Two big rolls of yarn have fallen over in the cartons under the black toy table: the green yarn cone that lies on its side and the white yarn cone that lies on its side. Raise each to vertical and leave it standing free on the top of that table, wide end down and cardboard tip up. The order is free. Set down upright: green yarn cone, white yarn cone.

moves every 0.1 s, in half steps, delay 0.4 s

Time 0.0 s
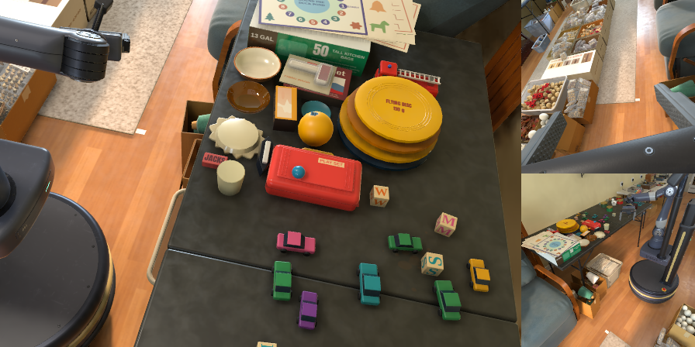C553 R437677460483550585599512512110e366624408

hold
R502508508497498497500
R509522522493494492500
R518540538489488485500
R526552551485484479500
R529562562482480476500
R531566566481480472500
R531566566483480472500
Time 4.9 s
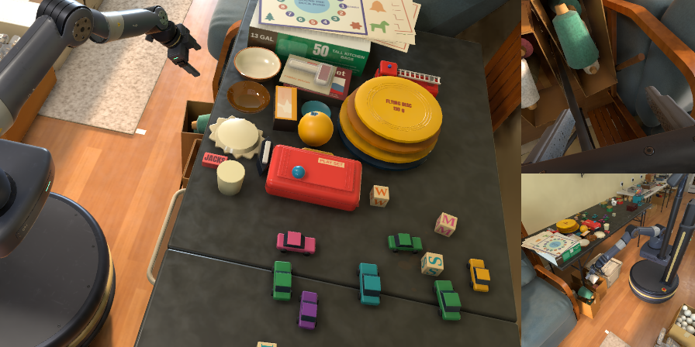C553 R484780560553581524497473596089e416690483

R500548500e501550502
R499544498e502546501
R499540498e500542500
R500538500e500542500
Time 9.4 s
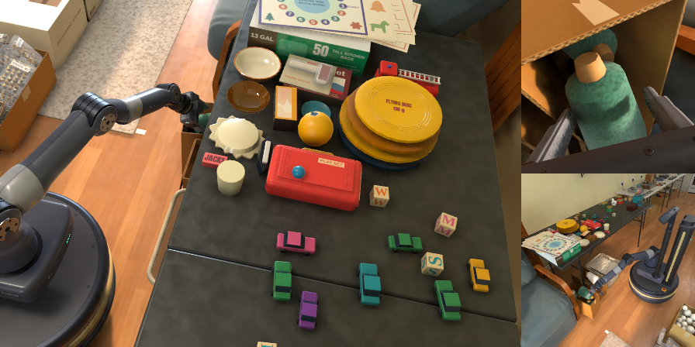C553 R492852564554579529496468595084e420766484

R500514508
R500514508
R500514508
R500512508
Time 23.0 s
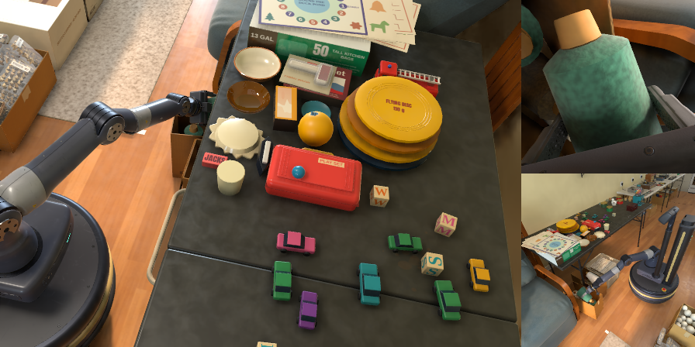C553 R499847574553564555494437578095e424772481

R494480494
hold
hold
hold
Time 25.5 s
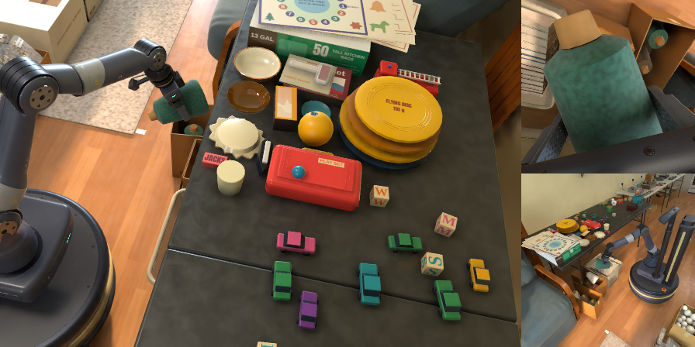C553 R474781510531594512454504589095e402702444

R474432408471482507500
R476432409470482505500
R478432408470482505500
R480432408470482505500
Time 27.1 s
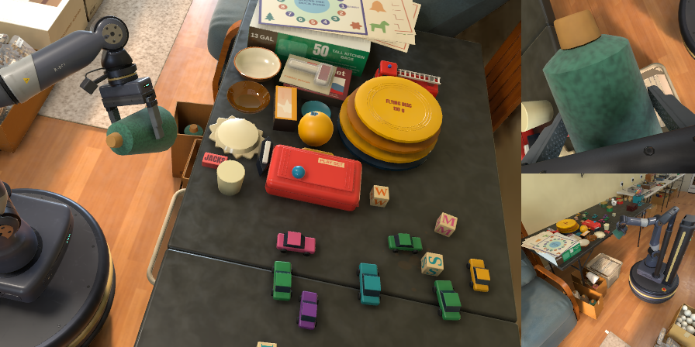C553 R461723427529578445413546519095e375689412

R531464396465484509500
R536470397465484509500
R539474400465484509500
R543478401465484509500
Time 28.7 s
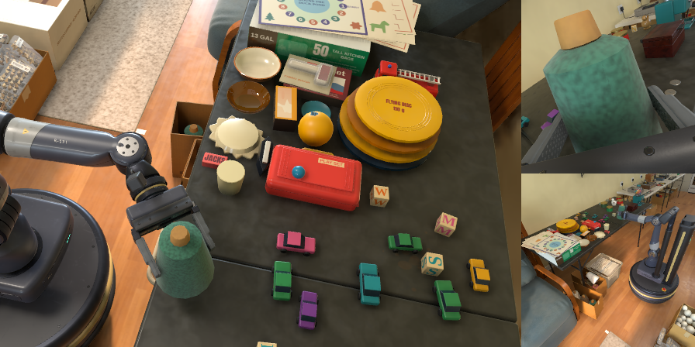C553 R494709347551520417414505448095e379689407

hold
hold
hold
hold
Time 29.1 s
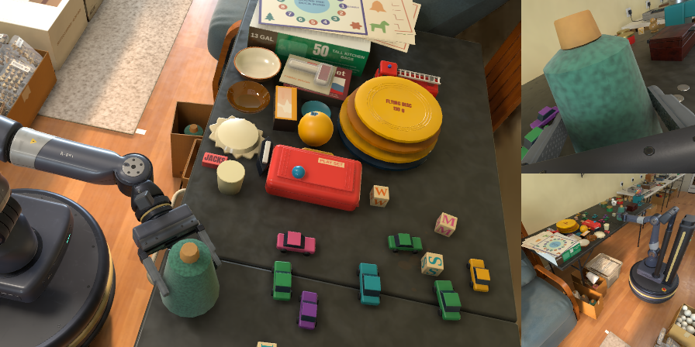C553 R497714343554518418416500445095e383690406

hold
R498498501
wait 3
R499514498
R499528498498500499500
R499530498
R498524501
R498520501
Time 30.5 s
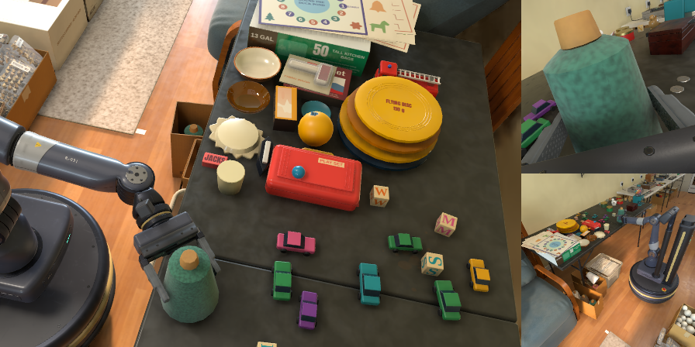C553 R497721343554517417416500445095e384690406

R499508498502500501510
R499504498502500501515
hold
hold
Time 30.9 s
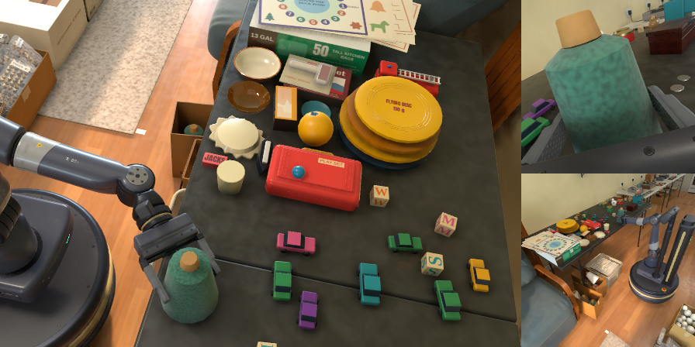C553 R497722343554515417416500445095e385690406

hold
hold
hold
R487496519
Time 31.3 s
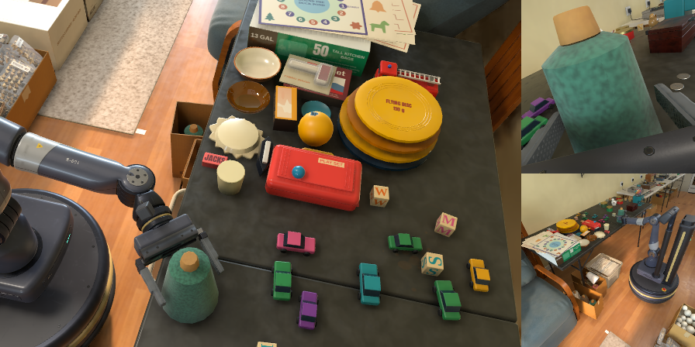C553 R497722343554517417416500445110e385690406

R474494539
R463492557
R457492572502498501500
R452494584506494505500
R450498590506490506500
R451504594507486508500
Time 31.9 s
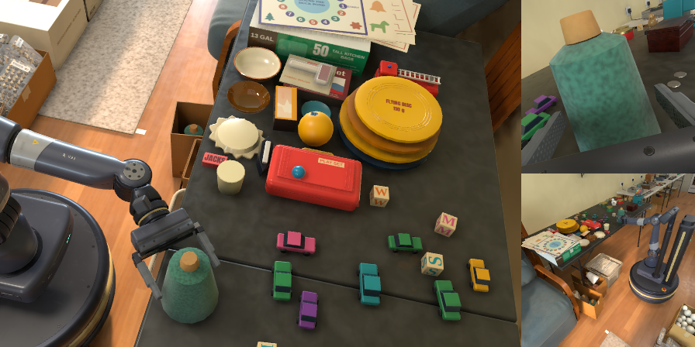C553 R494722347554517417416500445110e381689407

R452510596509484508500
R454516597511484509500
R456520597511484509500
R459524598511484509500
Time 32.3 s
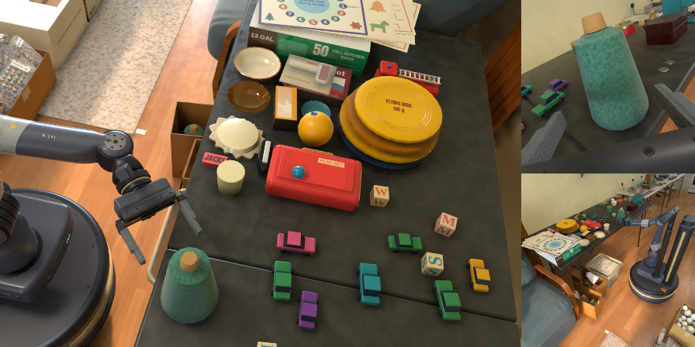C553 R483721367558521421419499441110e365689408

R463528599512484511500
R470536601512482513500
R476544599510482514500
R485552596510484514500
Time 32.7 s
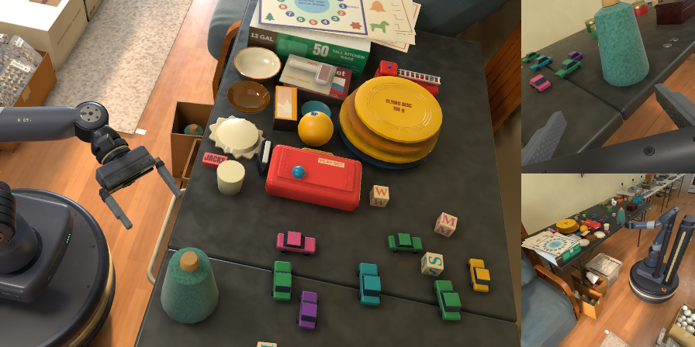C553 R474724386564529429426499432110e356690405

R496562595511484515496
R506566590509484516500
R514572588509484516497
R521574582508486514500
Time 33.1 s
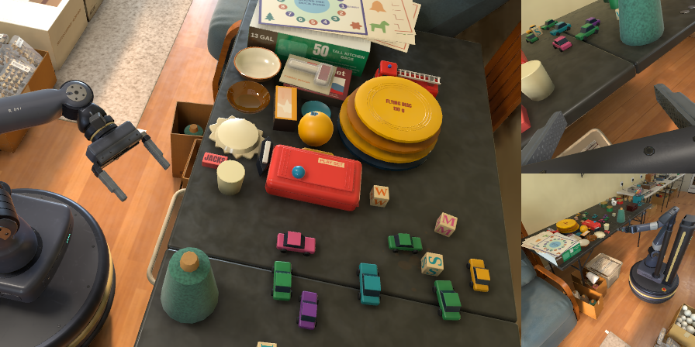C553 R467731408570539440436499424110e355690400

R524576578508488514500
R525578576508488514500
R527578575508488514495
R529578575507488515500
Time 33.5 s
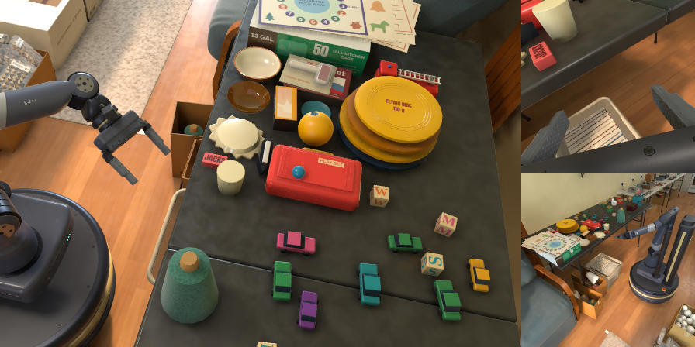C553 R467745428571551451445497417103e364689404

R530576572506488513500
R532578570508488512500
R533576567508488512495
R537578566508488512500
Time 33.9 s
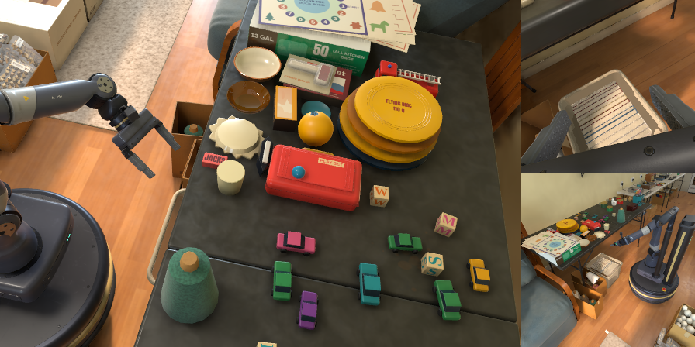C553 R474764447569562461454496412098e381690419

R536578564506488513500
R538578564506488513500
R540576563507488510500
R542578562507490510500
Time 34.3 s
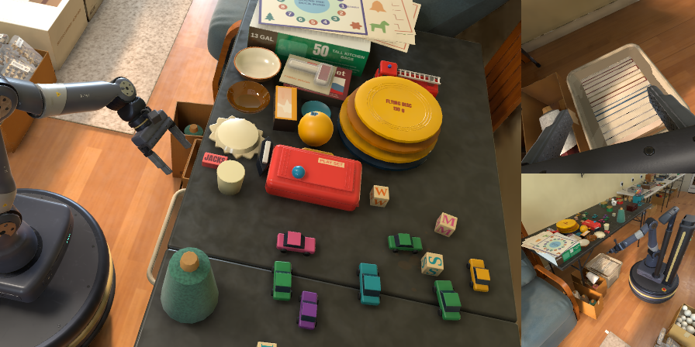C553 R481781462565570470462497408093e394695431

R542578562507490510500
R546574561507488510500
R548572561507488510500
R550570562505490511500
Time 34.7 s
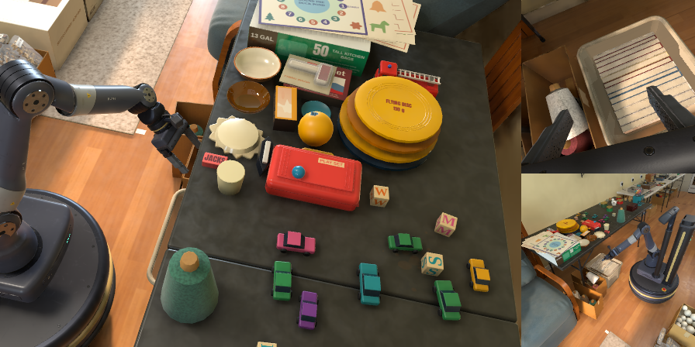C553 R488796475561576478469497405093e403701440

R555570563505488509500
R556566560507488508500
R556562554507490508500
R555556542504490507500
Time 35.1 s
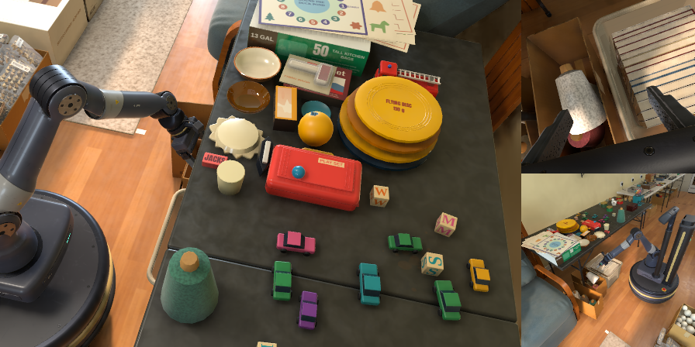C553 R499815490555582487477500403093e419717453

R549550531504492505500
R541536517
R531526505502498501500
R516512499
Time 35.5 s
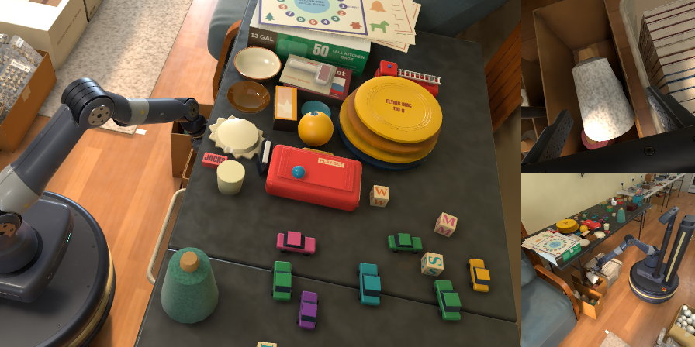C553 R510828501551586493484502401093e428730459

hold
hold
hold
hold
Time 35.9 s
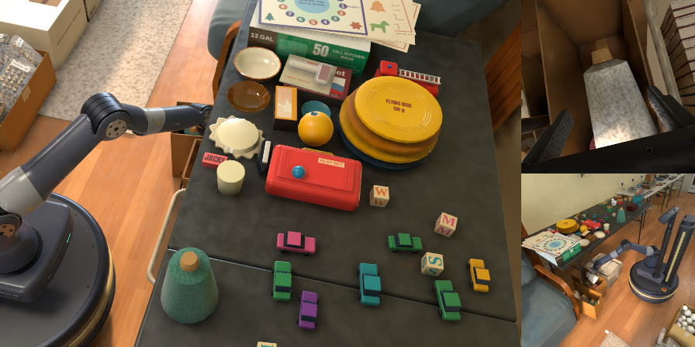C553 R519838506548588496487503401093e435743461

R507516496501500504500
R513534494502500508500
R515546493
R512546498501500504500
R509544501
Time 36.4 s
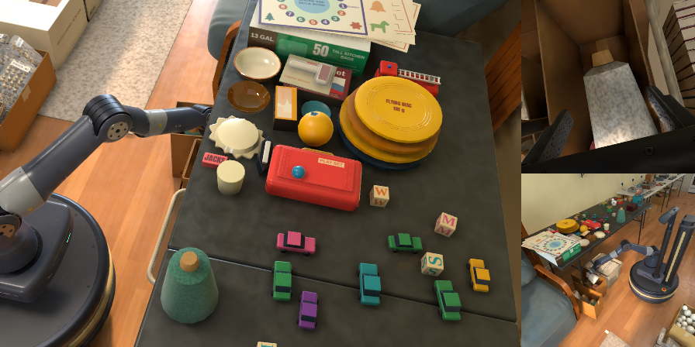C553 R520838506548588497487503401093e435744461

R509534501
R509526501
R508522500
R506512500
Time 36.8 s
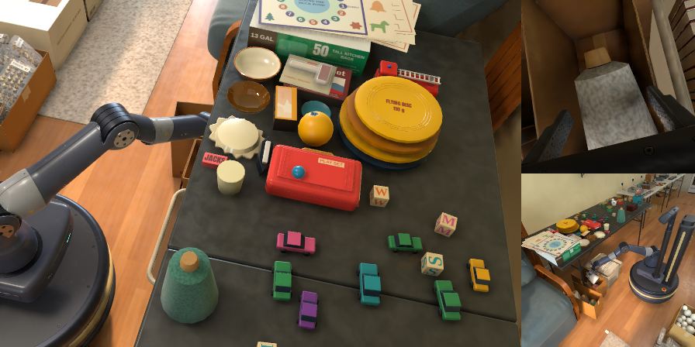C553 R523848505544590498487504401093e439752461

R502504501
hold
R498498501500500500460
R500498500500500500460
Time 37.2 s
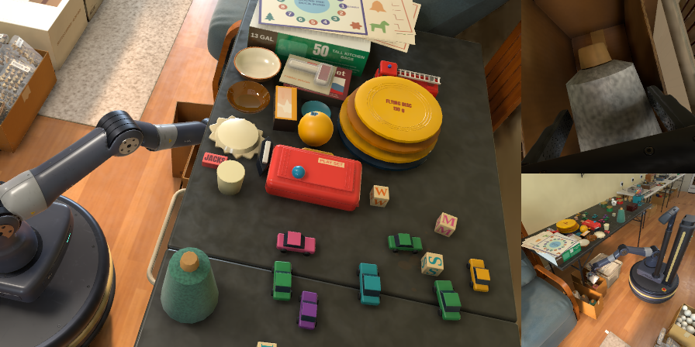C553 R525854505544590497487503401093e441759462

R499500502502500499460
R498500501502500499490
R498500501500500500490
R498500501500500500490
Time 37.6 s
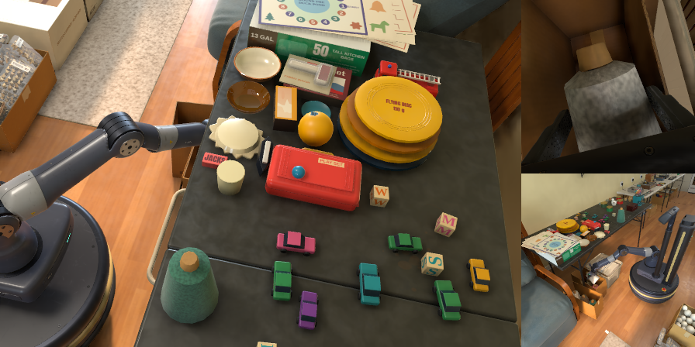C553 R525855505544590497487503401088e441760462

hold
hold
hold
hold
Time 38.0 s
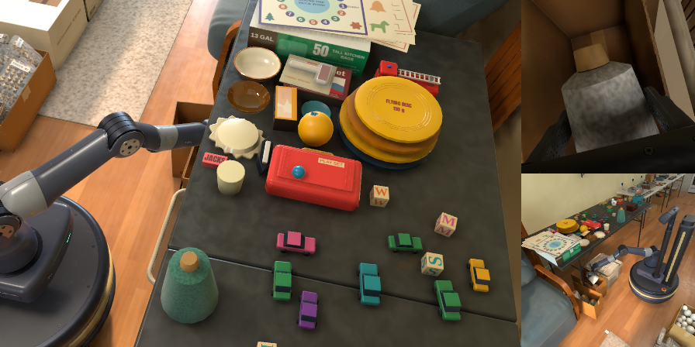C553 R525855505544590497487503401086e441760462

R496478501
R495456504
R491432505
R482424503
R473420506
R466428506
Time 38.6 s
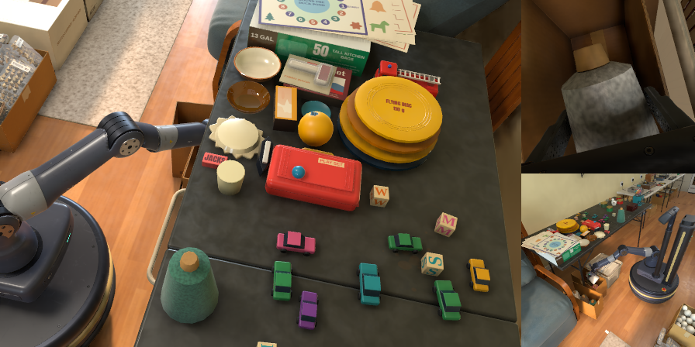C553 R525854505544590497487503401086e441759462

R470440505
R480460502
R488478502
hold
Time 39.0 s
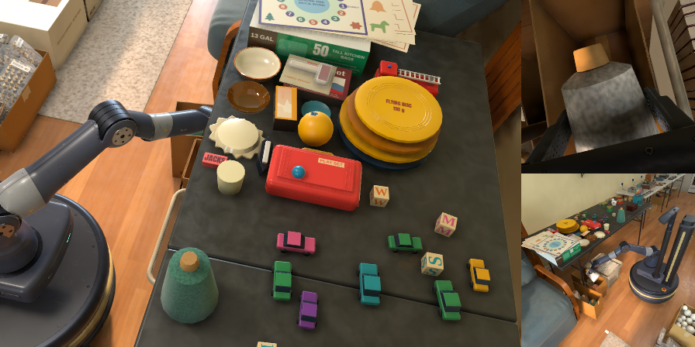C553 R521839506544590497487503401086e437747461

hold
hold
R489484485499504498500
R474470470497506497500
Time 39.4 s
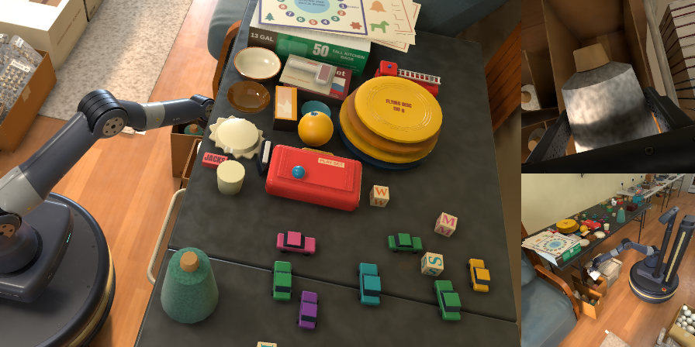C553 R516830507544590497487503401086e433739460

R454464451496508495500
R437468438496510493500
R425458433493510492500
R422446436494508494500
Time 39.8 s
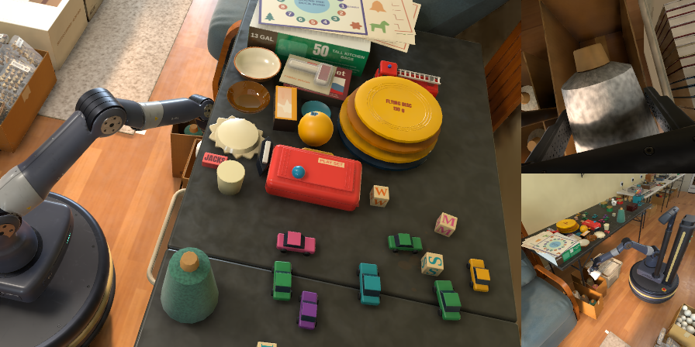C553 R515829505545589496485503401086e432737460

R426434443494506494500
R430426448494506494500
R435418451494506494500
R441414451491504492500
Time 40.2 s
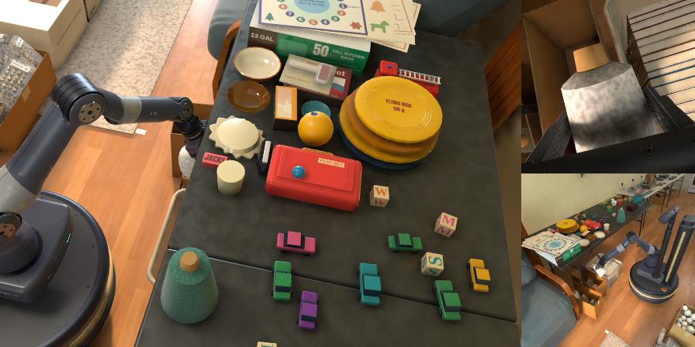C553 R501821492550586490479500402086e423721454

R446410452491504490500
R449406451491506490500
R453404449491506490500
R459406448490504488500
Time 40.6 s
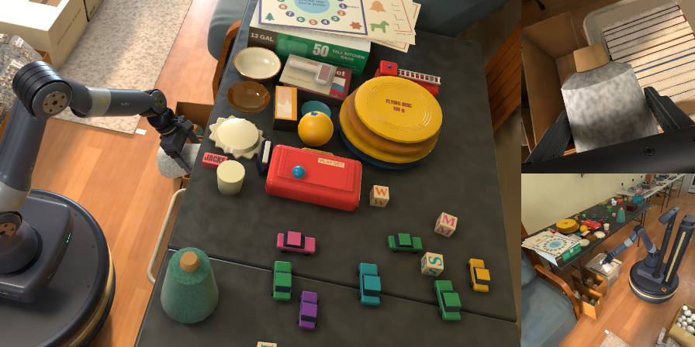C553 R487805481554583484476498403086e409706445

R462404445490504486500
R466402443490504486500
R472402444490506486500
R476400441489506485500
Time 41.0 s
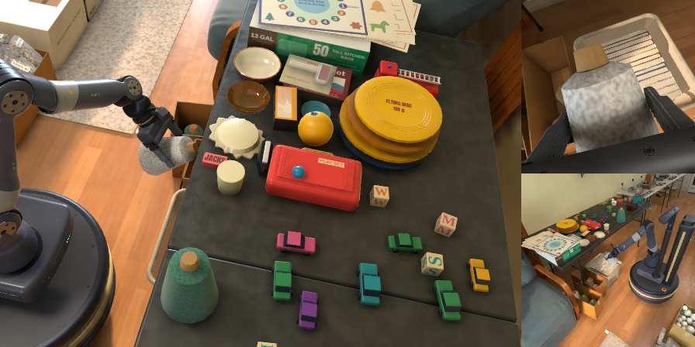C553 R476785470560577477472493404086e394695433

R482400441491506484500
R488398439491506484500
R493398437489504485500
R498402438492504486500
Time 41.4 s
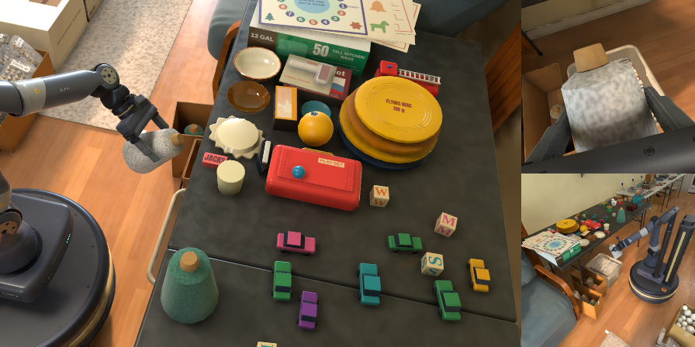C553 R469764458567568470468489406086e380690420

R504400436491506484500
R507402433491506484500
R512404429491504484500
R518406428491504484500
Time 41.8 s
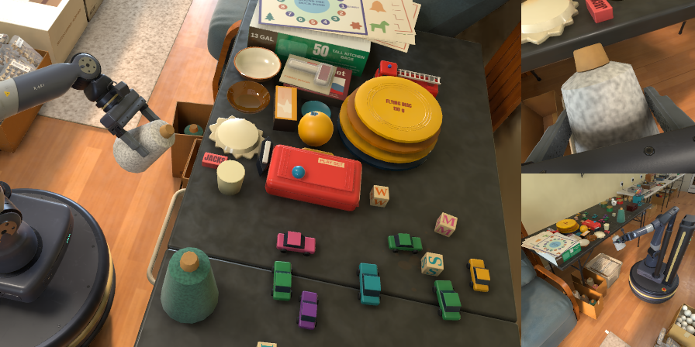C553 R466743445573557463464486408086e369689407

R523410424490506482500
R528416420490506480500
R538426417489504478500
R545438413489502478500
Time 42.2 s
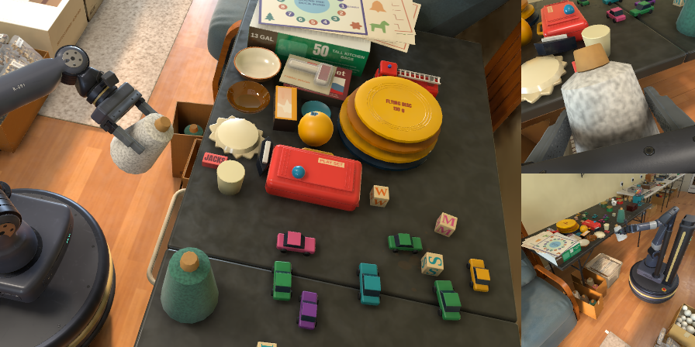C553 R469722430578546458460485410086e360689400

R552452411489502478500
R558464409489502478500
R563480412492500480500
R567490413494498479500
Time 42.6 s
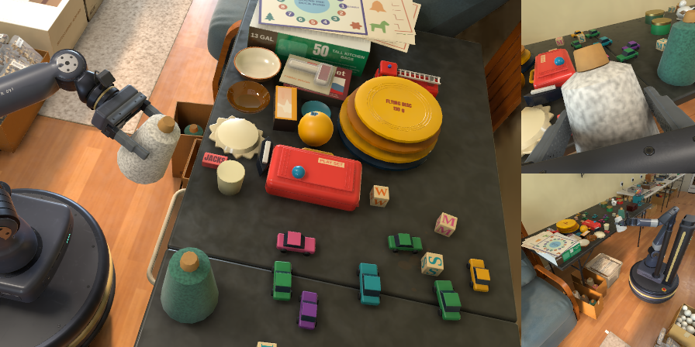C553 R476706413582531452454485412086e354690399

R573502423497498476500
R579512436500496473500
R577522464503494474500
R569530492506492477500
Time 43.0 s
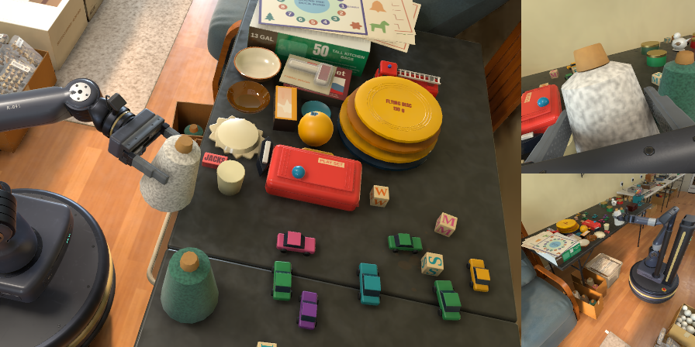C553 R491698391586512450451487414086e357689407

R548536506505494484500
R526534509503494491500
R511520507
hold
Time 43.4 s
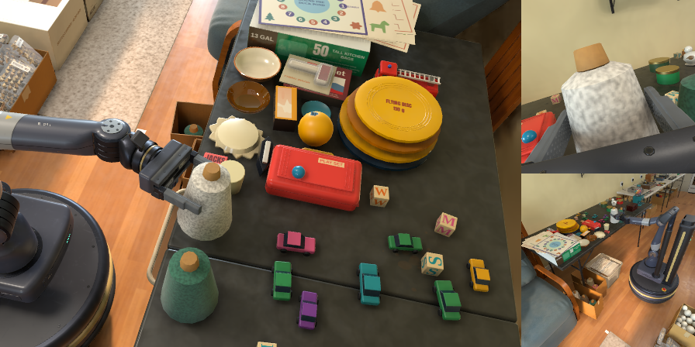C553 R505701382588498452452496412086e368689408

hold
R498498499
R498502499
R498516499
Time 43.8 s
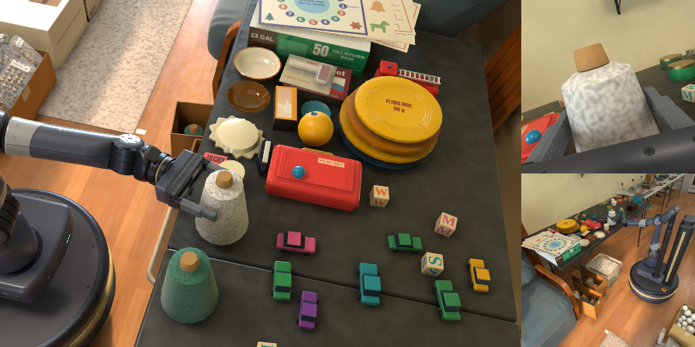C553 R511707383589493455455501411086e377689409

R498528499
R498530499
R500526500
R500522500
R500518500
